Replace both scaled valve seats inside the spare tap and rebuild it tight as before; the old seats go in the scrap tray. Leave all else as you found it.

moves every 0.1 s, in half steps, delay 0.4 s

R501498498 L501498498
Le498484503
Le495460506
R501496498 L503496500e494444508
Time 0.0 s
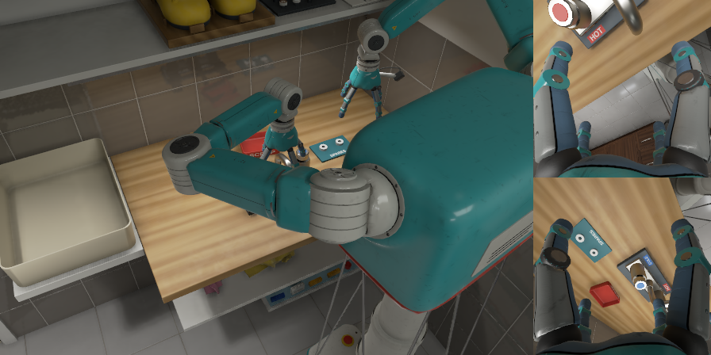C544 R569689516500600500418500443126t500427623i572500623m500572623r428500623e626590512 L511699466500600500583500556126t500573623i573500623m500427623r427500623e464646410

Le499442512
Le500438510
Le503442510
L501496498e504460508
Le500488500
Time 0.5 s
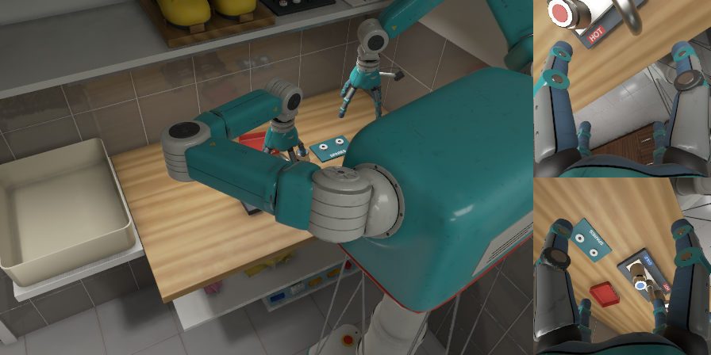C544 R569689516500600500418500443126t500427623i572500623m500572623r428500623e626590512 L511699466500600500583500556126t500573623i573500623m500427623r427500623e463635412

hold
hold
hold
R498472496500486500500t500503500i497500500m500497500r503500500 L504478498500498500500t500497500i496500500m500504500r504500500
R495442494500470500500t500512500i489500500m500489500r511500500 L504458498500494500500t500488500i488500500m500512500r512500500
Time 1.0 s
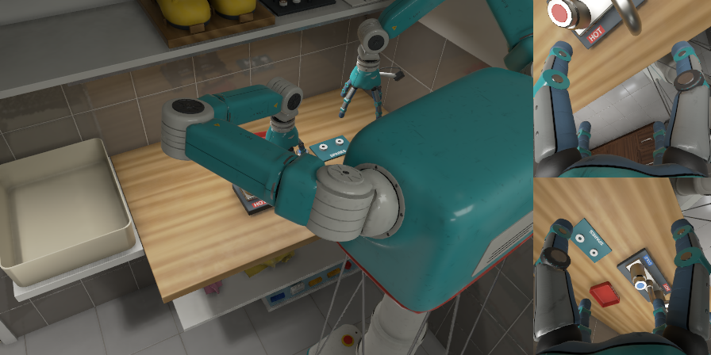C544 R569689516500600500418500443126t500427623i572500623m500572623r428500623e626590512 L511699466500600500583500556126t500573623i573500623m500427623r427500623e464627413

R490414490500454500500i489500500m500489500r511500500 L503436500500490500500t500488500i488500500m500512500r512500500
R490400487500446500500t500510499i490500499m500490499r510500499 L502422497500486500500t500490500i489500500m500511500r511500500
R489392489500442500500t500507499i490500499m500490499r510500499 L504414498500484500500t500494500i489500500m500511500r511500500
R489392489500440500500t500505500i489500500m500489500r511500500 L504412498500484500500t500495500i489500500m500511500r511500500
R485398486500434500500t500505500i488500500m500488500r512500500 L503412500500486500500t500495500i489500500m500511500r511500500
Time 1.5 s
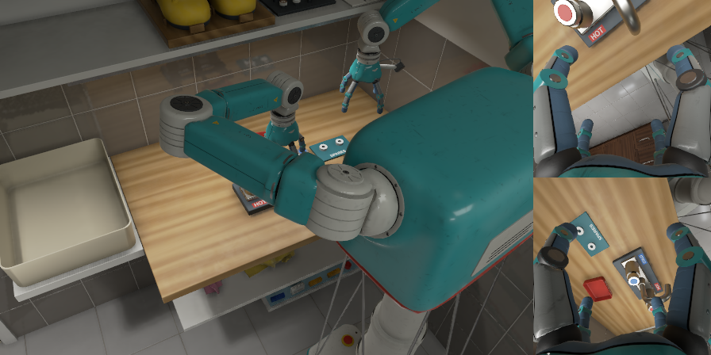C544 R567676514500600500435500424110t500439623i562500624m500562624r438500624e629586511 L512689466500600500579500561109t500561623i561500624m500439624r439500624e464623413

R484410485500428500500t500505500i489500500m500489500r511500500 L501412498500486500500t500494500i490500500m500510500r510500500
R482432484500420500500t500507500i495500500m500495500r505500500 L503412500500484500500t500493500i496500500m500504500r504500500e509450495
R479454481500414500500t500508500i496500500m500496500r504500500 L503414500500484500500t500492500i496500500m500504500r504500500e511448493
R473468479500408500500t500502500i499500500m500499500r501500500 L504416498500486500500t500502500
R468476476500406500500t500506500i484500498m500484498r516500498 L504422498500484500500t500494499i483500497m500517497r517500497
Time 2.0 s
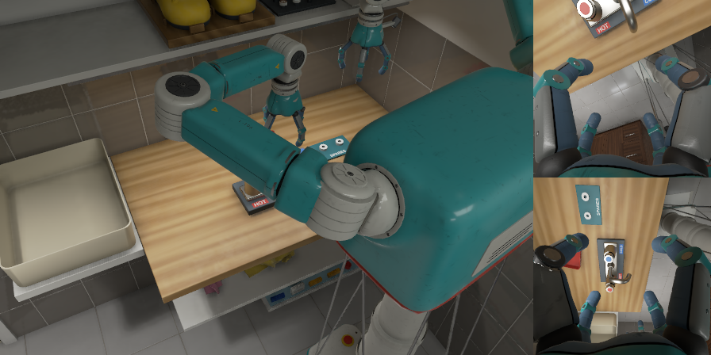C544 R563651512500600500484500401087t500447623i547500623m500547623r453500623e634579508 L512668466500600500571500571087t500553624i547500624m500453624r453500624e464611411

R465484470500406500500t500501500i499500500m500499500r501500500e467510500 L503438500500472500500t500499500i499500500m500501500r501500500
R463492469500406500500t500508500i491500499m500491499r509500499e463510499 L504456501500458500500t500496500
R464494472500406500500t500502500i506500501m500506501r494500501e463514499 L510470500500444500500t500497500
R467496474500406500500 L514480501500432500500
R471498475500412500500 L518488503500432500500
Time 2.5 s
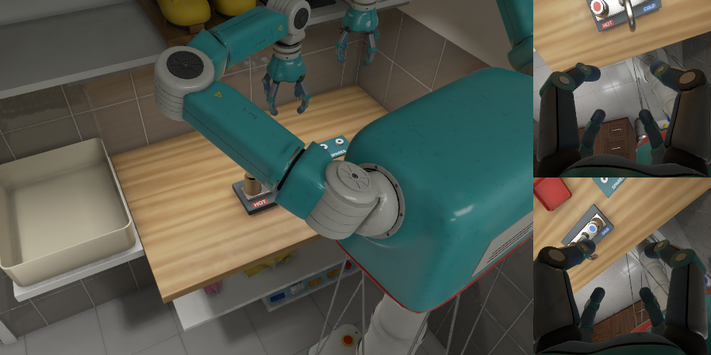C544 R554643505500600500570500429070t500455623i538500623m500538623r462500623e628581508 L513647466500600500553500585070t500546623i538500623m500462623r462500623e467599409

R474498478500422500500 L519490505500442500500
R485498486500452500500 L513494503500466500500
L506496499500488500500
hold
L501498498500500500500
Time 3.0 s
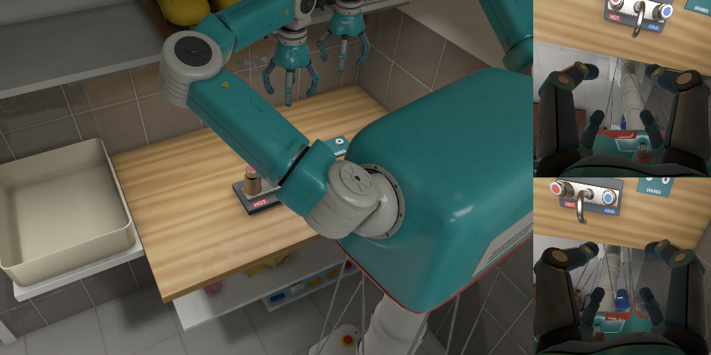C544 R547643499501600500600499495072t500457623i542500623m500542623r458500623e619586508 L516643467500600500503500600072t500543623i543500623m500457623r457500623e471593410

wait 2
R501496496
L502496497
hold
R502496497
hold
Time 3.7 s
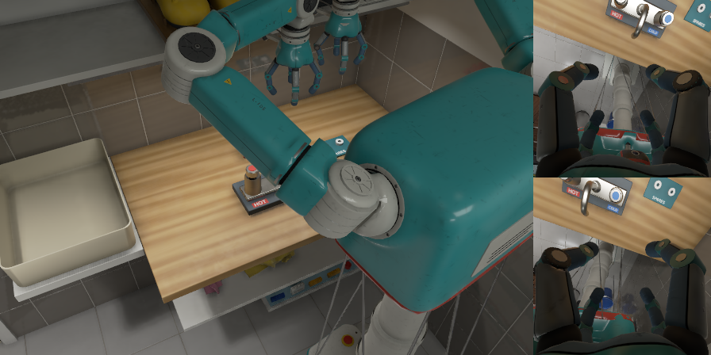C544 R546643499500600500600500502072t500457623i543500623m500543623r457500623e618586508 L517643468500600500498500600072t500543623i543500623m500457623r457500623e471593410

hold
R501500498 L501498498
R501506498e500512503 L501506498e499510502
R501516498e501528506 L501516498e499524502
R501524498e499542507 L501524498e498536503
R501532498e499550507 L501532498e498546503
R501540498e499554507 L500540497e498552503
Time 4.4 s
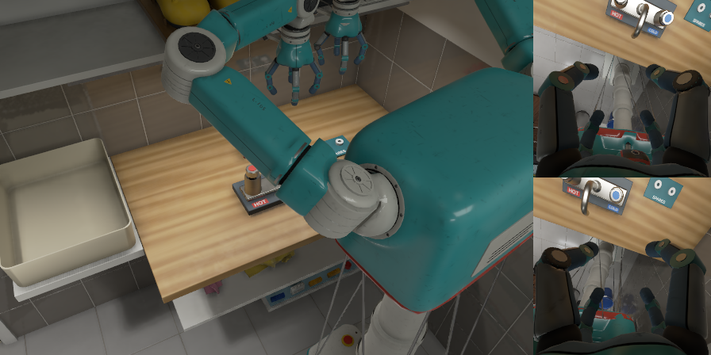C544 R546643498500600500600500502072t500457623i543500623m500543623r457500623e618587508 L517643468500600500498500600072t500543623i543500623m500457623r457500623e471593410

R501548498e498558509 L500548497e495556504
R501548498e498556509 L501548498e496554505
R501546498e499552507 L501546498e498550503
R501542498e499550504 L502540497e498546503
R501534498e500546503 L502536497e499544502
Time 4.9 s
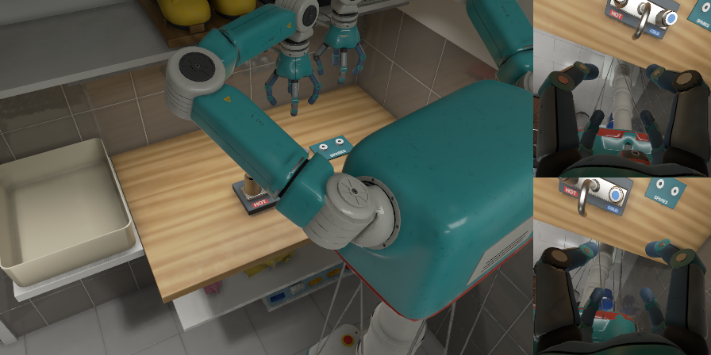C544 R546653498500600500600500502072t500457623i543500623m500543623r457500623e618600510 L517653467500600500498500600072t500543623i543500623m500457623r457500623e470606411

R501536498e500546503 L501536498e500546503
R501538498e499548504 L501538498e498548503
R501538498e499548504 L501538498e498546503
R501538498e499548504 L501540498e498544503
R501538498e499546504 L501538498e498544503
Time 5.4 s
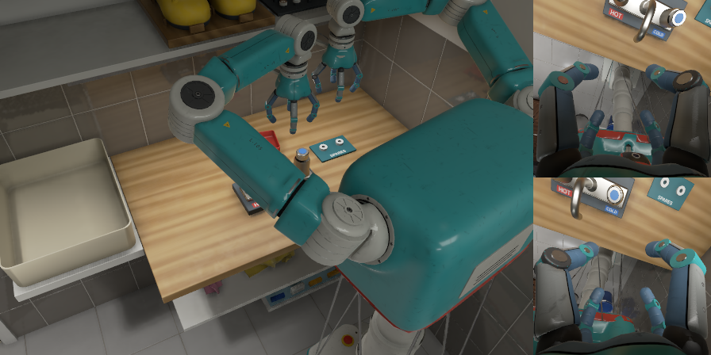C544 R546665498500600500600500502072t500457623i543500623m500543623r457500623e617614512 L517665467500600500498500600072t500543623i543500623m500457623r457500623e469619412

R501536498e499544504 L501536498e498542503
R500534497e499542504 L501534498e498542503
R501534498e499542504 L501534498e498540503
R501534498e499542504 L501534498e499540502
R501536498e499544504 L501536498e498542503
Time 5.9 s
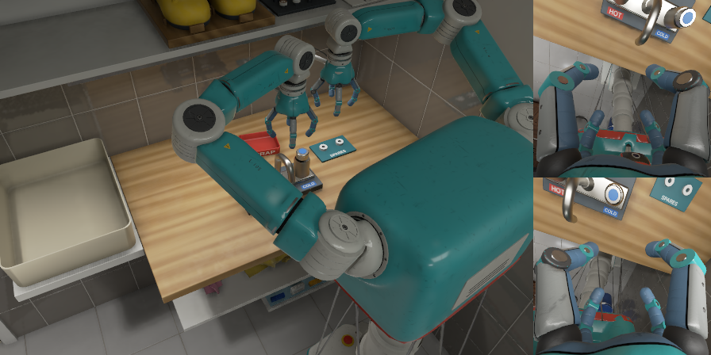C544 R546677498500600500600500503072t500457623i543500623m500543623r457500623e617627513 L517677467500600500498500600072t500543623i543500623m500457623r457500623e469631412

R501534498e499544504 L501534498e498542503
R501536498e499544504 L501534498e498544503
R501536498e499546504 L501536498e498544503
R501536498e498548506 L501538498e498546503
R501540498e499550507 L500538497e496548505
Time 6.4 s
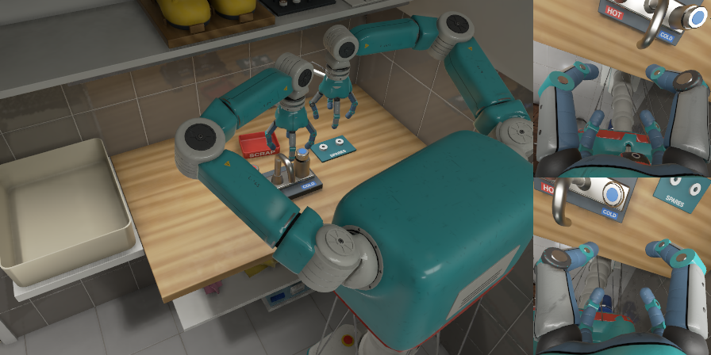C544 R546687498500600500600500502072t500457623i543500623m500543623r457500623e617638514 L517687468500600500498500600072t500543623i543500623m500457623r457500623e468643413

R502540497e499550507 L501538498e496548505
R501538498e498550506 L501540498e496548505
R501534498e498550506 L501536498e496548505
R501528498e498548506 L501526498e498544506
R501518498e498536506 L502518497e499532504
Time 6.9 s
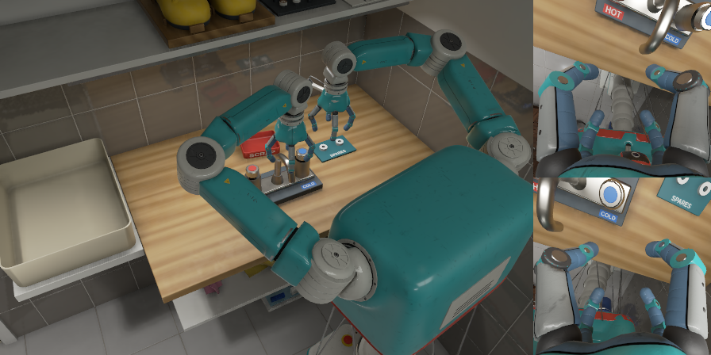C544 R546698498500600500600500502072t500457623i543500623m500543623r457500623e616651516 L517698467500600500498500600072t500543623i543500623m500457623r457500623e467655414

R501508498e498522503 L502510497e498520503
Re500510503
hold
hold
hold
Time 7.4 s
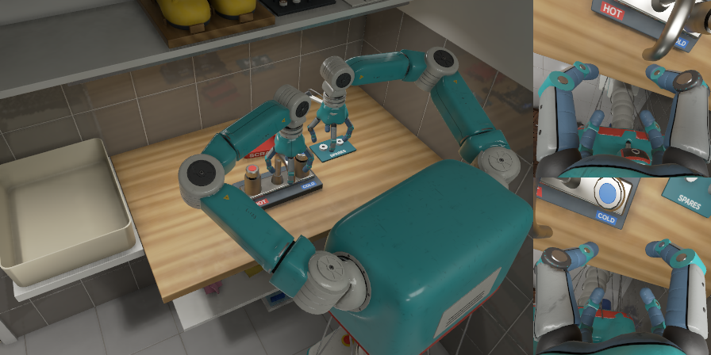C544 R546706499500600500600500503072t500457623i543500623m500543623r457500623e616662517 L517706467500600500498500600072t500543623i543500623m500457623r457500623e467665415

L501498498
B500500501
B500500505
B500500512
B500500520
B500501526
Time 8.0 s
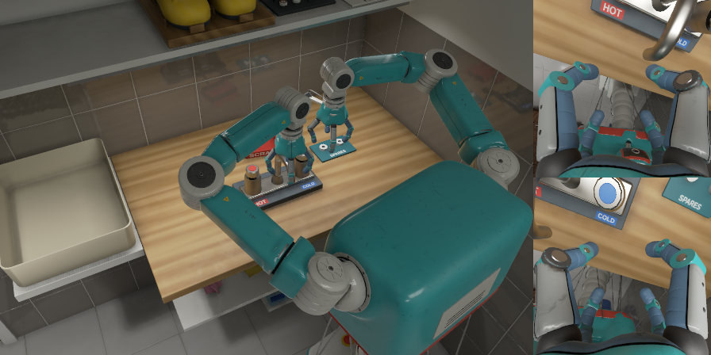C544 R546706498500600500600500502072t500457623i543500623m500543623r457500623e616662517 L517706467500600500498500600072t500543623i543500623m500457623r457500623e467665415

R501496496 L500498497 B500502532
R500498497 B500503538
B500504544
B500506549
B500508553
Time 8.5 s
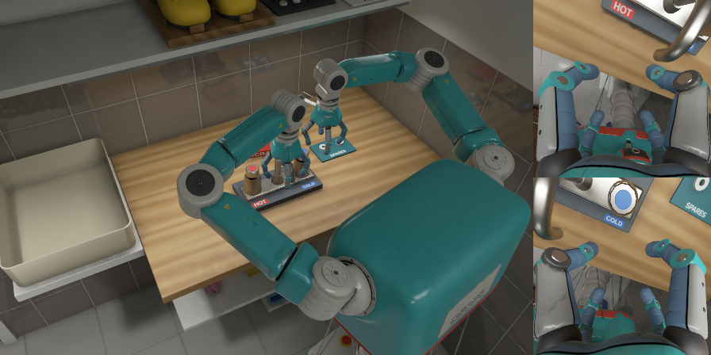C544 R539706495500600500600500510072t500457623i543500623m500543623r457500623e607662519 L513706462500600500490500600072t500543623i543500623m500457623r457500623e466665407

R498498499 L498498499500498500500 B500509558
R498498499 B500511563
B501514568
B502516572
R498498499500498500500 B503518575
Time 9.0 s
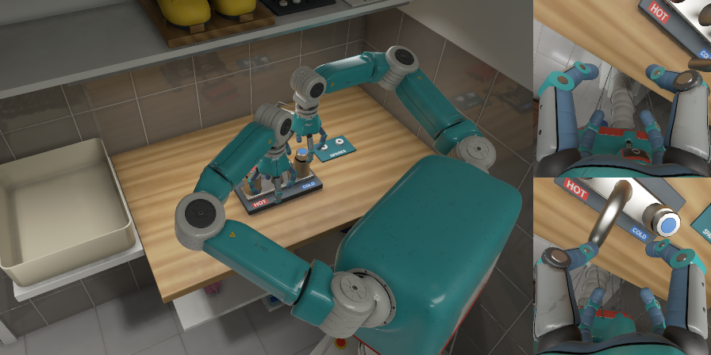C544 R523706485500600500596500529072t500457623i543500623m500543623r457500623e585662522 L503706448500600500471500596072t500543623i543500623m500457623r457500623e469665384

B503521574
L501498498 B503524573
B503527571
B503529572
L498498499 B503532572
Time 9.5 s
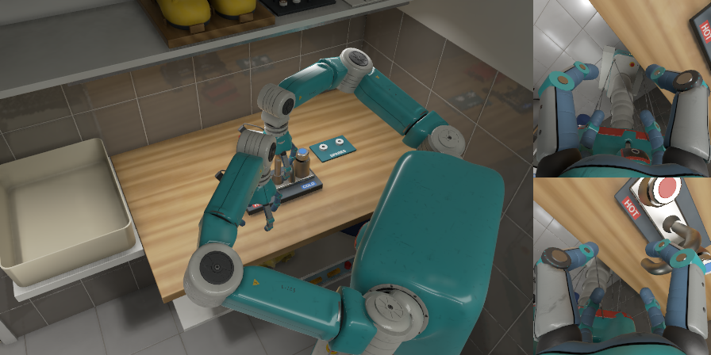C544 R501706463501600500581500558072t500457623i543500623m500543623r457500623e552662518 L494706421500600500442500582072t500543623i543500623m500457623r457500623e479665353

B503535571
B502538565
B502542560
R502498501 B501545559
B501547557
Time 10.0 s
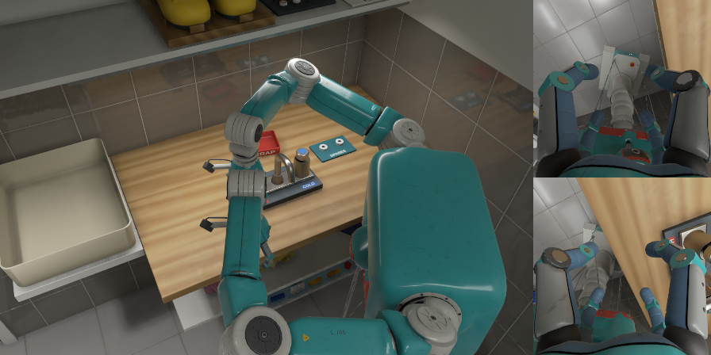C544 R484706434501600500558500581072t500457623i543500623m500543623r457500623e515662502 L491706392500600500419500558072t500543623i543500623m500457623r457500623e500665323

B501550553
B501553549
B500556544
B499559540
B499561536
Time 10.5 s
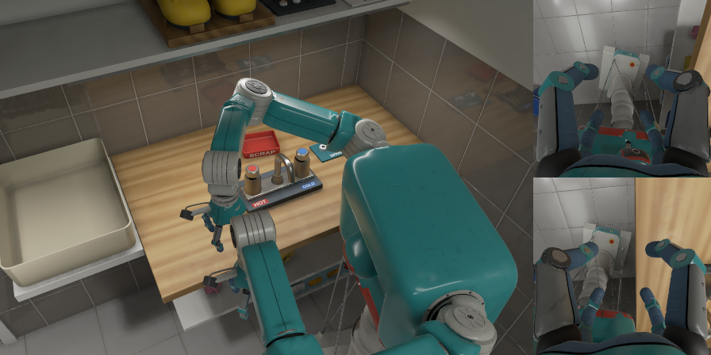C544 R477706408501600500535500594072t500457623i543500623m500543623r457500623e486662479 L495706369500600500406500535072t500543623i543500623m500457623r457500623e524665303

B499564531
B498566526
B497568520
R502498501499502502500 B497570515
R504496505 B497571520
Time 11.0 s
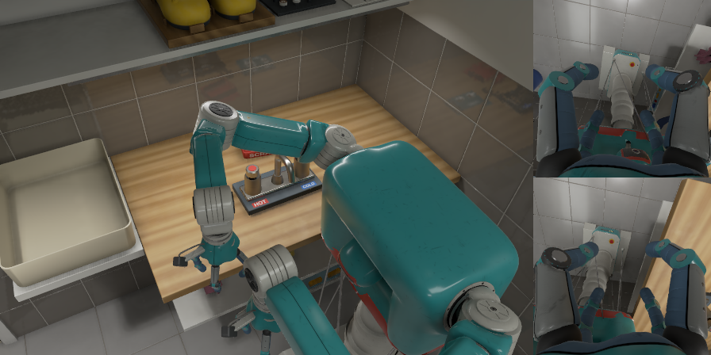C544 R476706383501600500511500599072t500457623i543500623m500543623r457500623e468662456 L503706349500600500401500511072t500543623i543500623m500457623r457500623e545665293

B497571528
B498571531
B500571529
B505572518
B517574493
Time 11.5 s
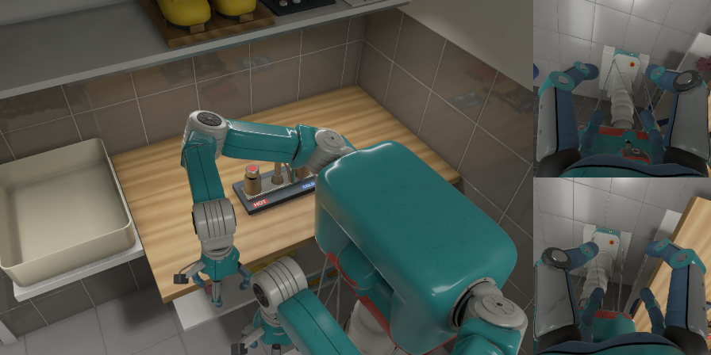C544 R477706379500600500508500600072t500457623i543500623m500543623r457500623e466662451 L505706347500600500400500507072t500543623i543500623m500457623r457500623e551665292

L494500501500502500500 B533573478
R495498504 L495498504 B544573477
B548572477
B543571477
B531571477
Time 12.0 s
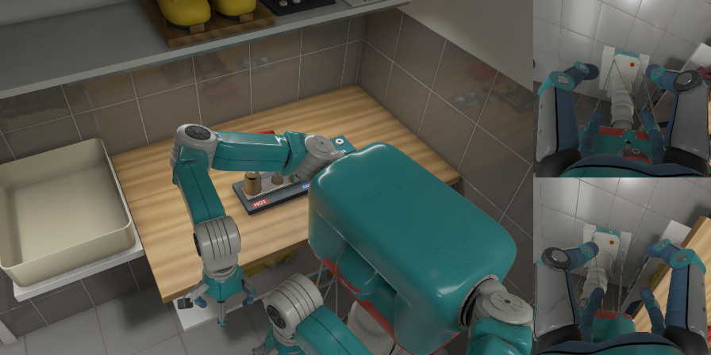C544 R473706366500600500499500600072t500457623i543500623m500543623r457500623e457662437 L503706337500600500400500499072t500543623i543500623m500457623r457500623e557665287

hold
B509571472
B506570484
B505567506
B508567491
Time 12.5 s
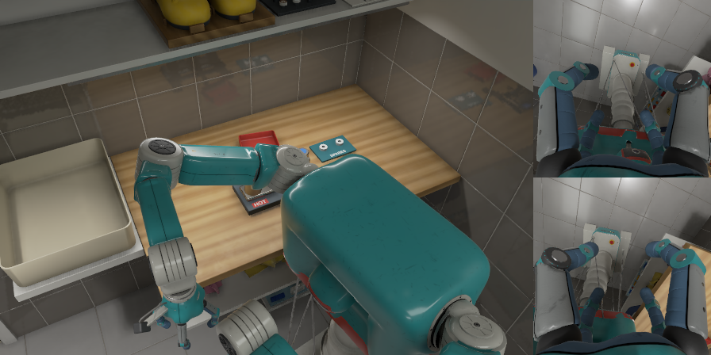C544 R461706360500600500501500600072t500457623i543500623m500543623r457500623e445662431 L490706330500600500400500502072t500543623i543500623m500457623r457500623e541665278

B510568467
B511568446
R501496506 B510567440
L500498500 B509565447
B509563449
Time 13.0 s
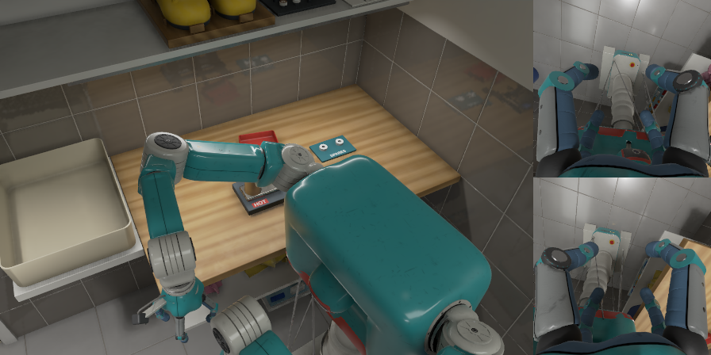C544 R459706363500600500505500600072t500457623i543500623m500543623r457500623e445662434 L487706332500600500400500505072t500543623i543500623m500457623r457500623e536665278

B511562440
B512561421
R499498504 B510559413
L499498502 B509556408
R502498501 B508554405
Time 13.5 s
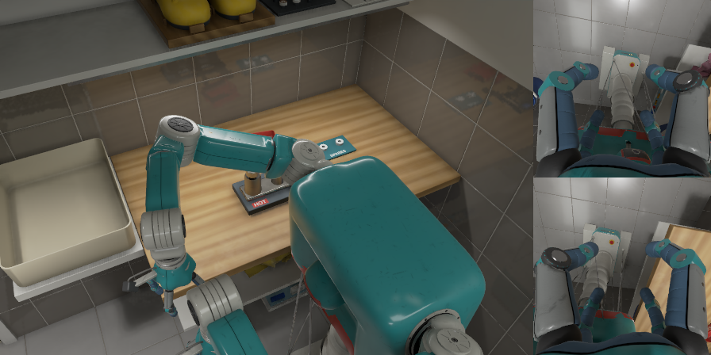C544 R454706377500600500520500598072t500457623i543500623m500543623r457500623e451662450 L477706342500600500402500520072t500543623i543500623m500457623r457500623e516665281

L500498503 B506551401
L500498503 B505548398
B505544401
B505540405
R498498499 B506537396
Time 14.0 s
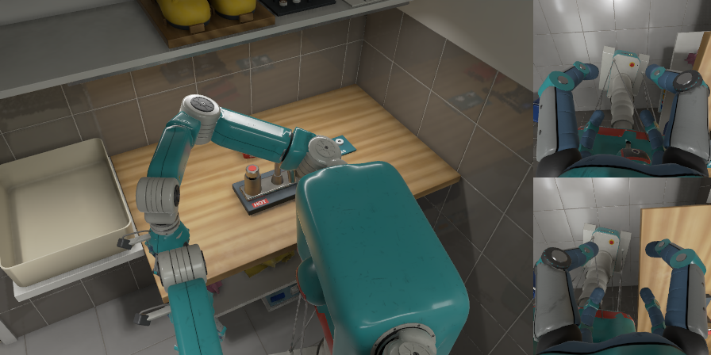C544 R449706401500600500544500590072t500457623i543500623m500543623r457500623e464662472 L462706361500600500410500544072t500543623i543500623m500457623r457500623e485665293

L501498506 B507534395
B508530399
R500498497 B509526396
B510523393
B510520393
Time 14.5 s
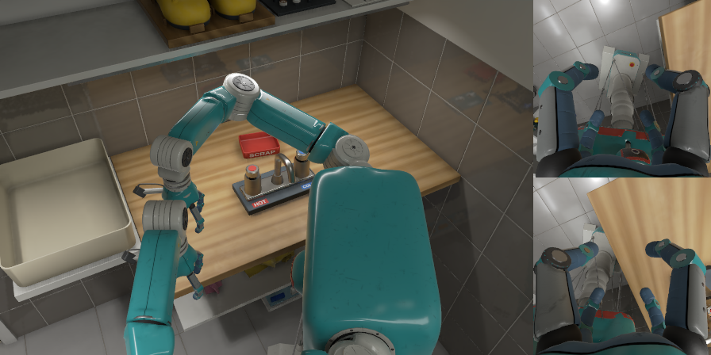C544 R453706431500600500569500573072t500457623i543500623m500543623r457500623e488662493 L454706388500600500428500569072t500543623i543500623m500457623r457500623e455665315

B511516397
B512512401
R500498500 B513509403
B513506403
L502498501 B514503409
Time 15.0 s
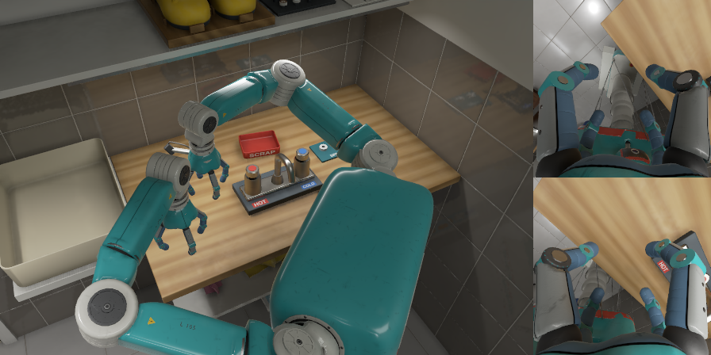C544 R467706461500600500590500544072t500457623i543500623m500543623r457500623e519662507 L453706421500600500456500590072t500543623i543500623m500457623r457500623e431665349

B514500416
B514497419
B514494423
B514491432
B512488442
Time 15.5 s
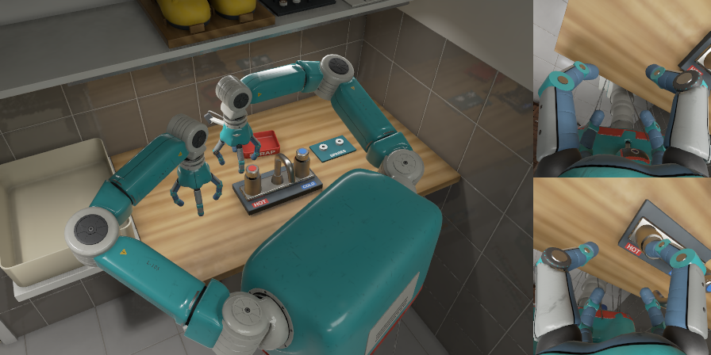C544 R485706482500600500599500517072t500457623i543500623m500543623r457500623e551662511 L460706447500600500483500599072t500543623i543500623m500457623r457500623e418665389

B511486451
B510483459
B509481465
B507479471
B506477475
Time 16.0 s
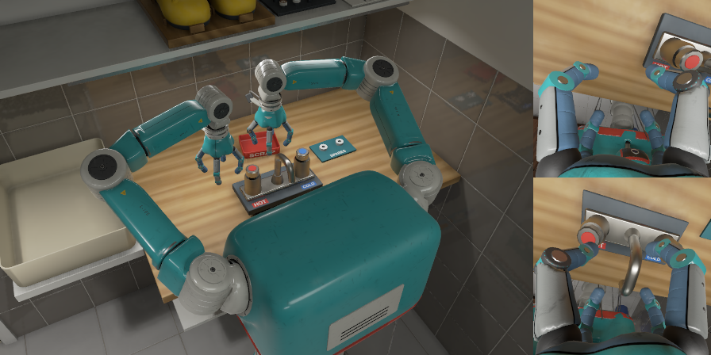C544 R507706499500600500599500488072t500457623i543500623m500543623r457500623e579662507 L474706473500600500512500599072t500543623i543500623m500457623r457500623e416665429

R500496497 B506476476
L501496496 B505474478
B505473484
B505472482
B505471487
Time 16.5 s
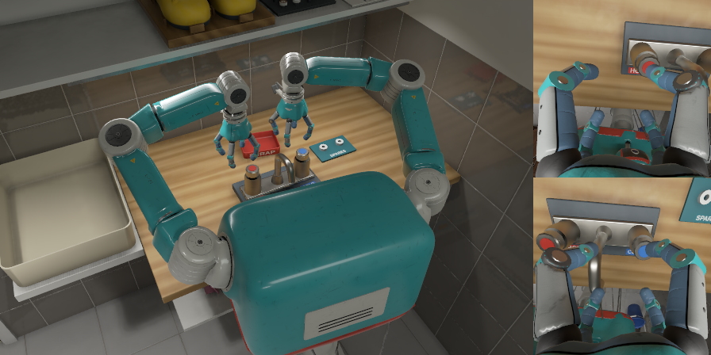C544 R522706506500600500596500471072t500457623i543500623m500543623r457500623e593662502 L485706486500600500529500596072t500543623i543500623m500457623r457500623e420665452

B504471490
B504470491
hold
hold
hold
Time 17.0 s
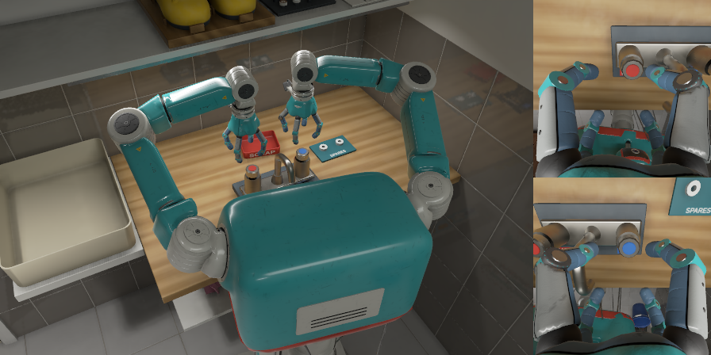C544 R525706508500600500594500467072t500457623i543500623m500543623r457500623e597662500 L487706489500600500533500594072t500543623i543500623m500457623r457500623e422665458

hold
hold
hold
R500500500t500501500i499500500m500499500r501500500 L500500500t500499500i499500500m500501500r501500500 B500500500
R503510500t500505500i495500500m500495500r505500500 L506510499t500495500i495500500m500505500r505500500
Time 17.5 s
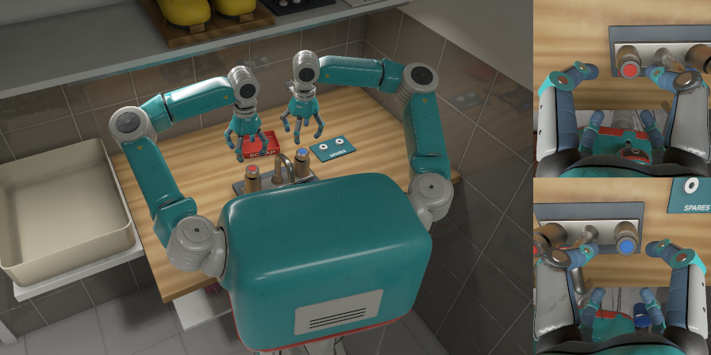C544 R527706507500600500594500466072t500457623i543500623m500543623r457500623e598662499 L488706489500600500534500594072t500543623i543500623m500457623r457500623e422665459

R510522497 L514522495
R503540502500498500500t500505500i495500500m500495500r505500500 L509538505500498500500t500495500i495500500m500505500r505500500
R501552506t500505500i495500500m500495500r505500500 L505550506t500495500i495500500m500505500r505500500
R506548499t500505500i494500500m500494500r506500500 L513550500t500495500i494500500m500506500r506500500
R510546497t500505500i494500500m500494500r506500500 L514548498t500495500i494500500m500506500r506500500
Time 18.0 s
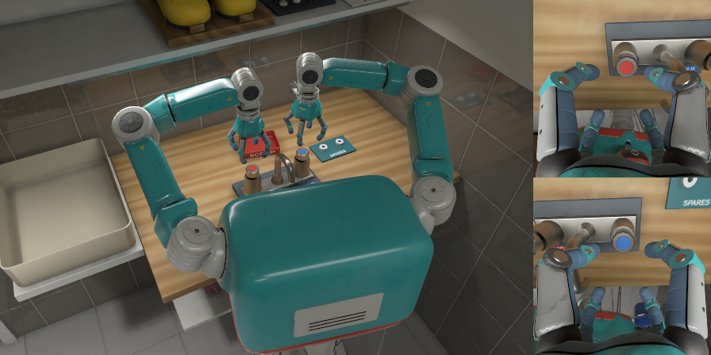C544 R529709506500600500594501465066t500461623i540500624m500540624r460500624e600664498 L491709489500600501536499593066t500539623i540500624m500460624r460500624e424666460

R507546501t500505500i494500500m500494500r506500500 L508548503t500495500i494500500m500506500r506500500
R504546501500502500500t500505500i494500500m500494500r506500500 L505544504500502500500t500495500i494500500m500506500r506500500
R501534498t500505500i494500500m500494500r506500500 L504532498t500495500i494500500m500506500r506500500
R502520497t500505500i494500500m500494500r506500500 L501520496t500495500i494500500m500506500r506500500
R500508497t500505500i494500500m500494500r506500500 L500510497t500495500i494500500m500506500r506500500
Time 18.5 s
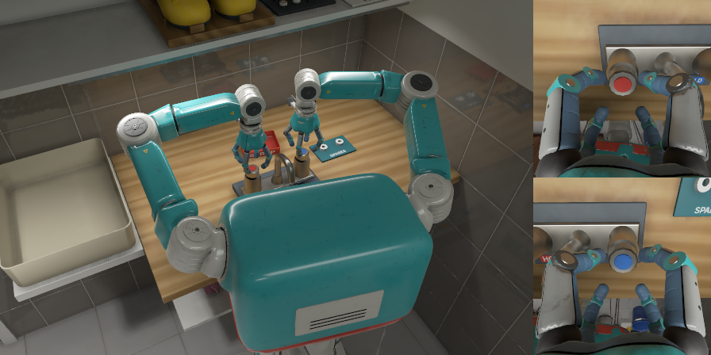C544 R529723508500600500594500467050t500468623i532500624m500532624r468500624e601671502 L492723490500600500534500594050t500532623i532500624m500468624r468500624e424674463

Rt500499500i497500500m500494500r506500500 Lt500495500i499500500m500506500r506500500
Rt500499500i499500500m500494500r506500500 Lt500499500i500500499m500501499r506500499
Rt500504499i494500498m500495498r505500498 Lt500497499i493500498m500506498r505500498
Rt500511496i485500494m500488494r513500494 Lt500491496i483500494m500514494r511500495
Rt500516494i477500490m500480490r520500490 Lt500488495i479500492m500518493r515500493
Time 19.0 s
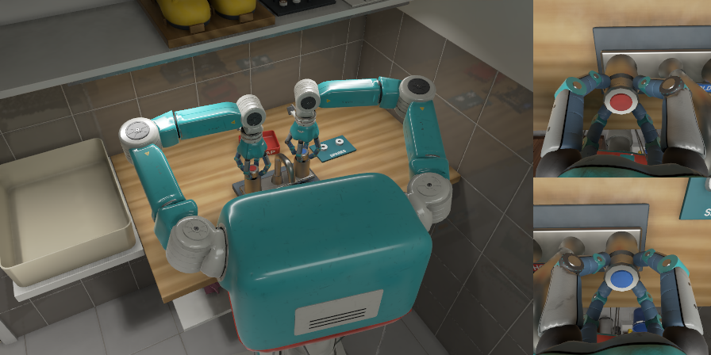C544 R529728508500600500594500466038t500473624i526500624m500524624r476500624e601674502 L492729490500600500535500594037t500525624i527500624m500475624r476500624e424677463

Rt500512496i482500493m500485493r516500493
Lt500490496
hold
L500496500m501517493
R503498500 L502496501m501517493
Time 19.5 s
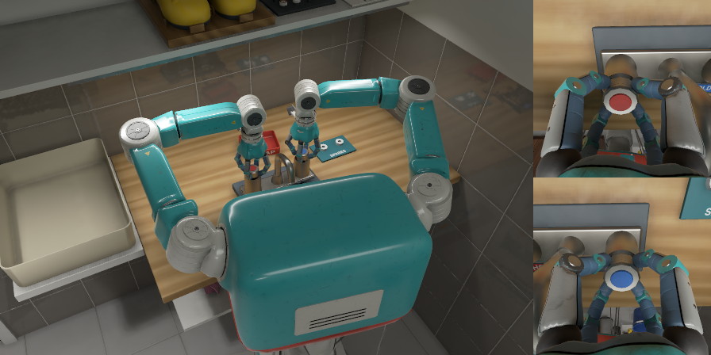C544 R529728508500600500594500466034t500474623i525500623m500521623r478500623e601674502 L492729490500600500535500594034t500523623i526500624m500476623r478500623e424677463

hold
Lt500489495i479500491m501519491r516500492
Rr515500494 Lt500487494i477500489m501521490r519500491
Rt500519492i473500487m500477488r524500488 L501494498t500480489i466500481m501531482r529500483
Rt500527485i463500476m500467478r534500477 L501490498t500474485i459500473m501539474r536500475
Rt500529483i460500472m500464474r537500473 L500484500t500474484i459500471m501539472r536500474
R500498500t500529483r536500474 L500476500m501539472
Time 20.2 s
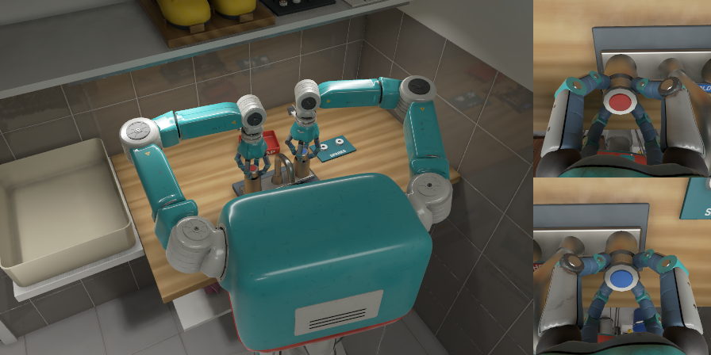C544 R529728508499600500594501466034t500474623i525500623m500521623r478500623e602674502 L492729491500600500535500594033t500523623i526500623m500476623r478500623e424677463

R500494500m500465475 L500474497t500475485m501539472r535500475
R500490500 Lt500481490i464500479m502533480r528500483
R500484500 Lt500483492i467499482m502530483r525499486
R500478500 Li467499482m502530483r525499486
R500474500 Li467499482m502531483r526499486
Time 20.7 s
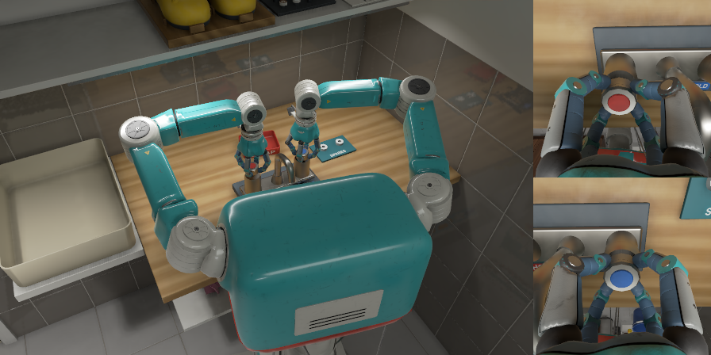C544 R529729508500600500594500466032t500475623i525500623m500520622r480500622e602674503 L492725491500600500535500594031t500521622i526500623m500476623r480500622e424675463

Li467499481m502530482r526499485
Rt500524488i466500480m500472483r528500483 L500498500i467499482m502530483r526499485
Rt500522490i469500483m501475486r525500486 Li467499482m503530483r526499485
Rt500524487i466500479m501472482r529500482 Li467499481m503530482r526499485
R504490501t500520491i472500485m501478488r523500488 L497490498t500485493i471499486m503526486r522499488
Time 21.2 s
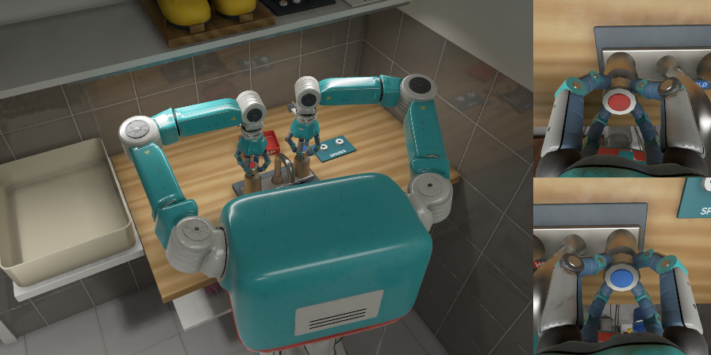C544 R529726508500600500594500466032t500474623i525500623m500520622r480500622e601672502 L492725491500600500535500594032t500522622i526500623m500476623r479500622e424675463

R510476503t500518492i475500488m501481491r519500491 L488478499t500487494i474499488m503524488r520499490
R528474506t500516493i477500489m501484492r517500492 L468474498t501488495i476498490m504522490r518498492
R553484510t500515494i478500491m501485493r516500493 L442484496500498500500t501489496i477498490m504521491r516498493
R569498515i479500491m501485493r515500493 L425498495t501490496i478498491m504520491r515498494
R572510518t500514494i480500491m501486493 L422512496i479498491m504520491r514498494
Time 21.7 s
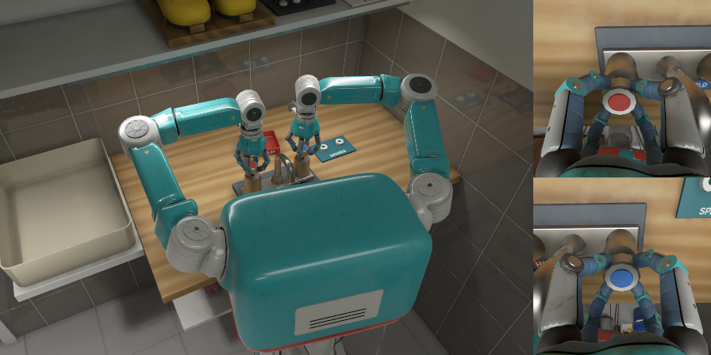C544 R530724509500600500594500466033t500474623i525500623m500520622r479500623e602671502 L491724491500600500535500594032t500522622i526500624m500476623r479500622e423674462

R563532516498498499500m501487494r514500494 L428532495t501490496i479498491m504519491r513498494
R550558514m501487494 L441558495t501491496i479498491m504519491r513498494
R540578511t500513495i481500492m501487495r513500495 L450578496i479498491m504518492r513498494
R534586508m501488495e528536496 L456584499500498503500i479498491m504518492r512498495
R526584505m502488495 L461582498i479498491m504518492r512498495
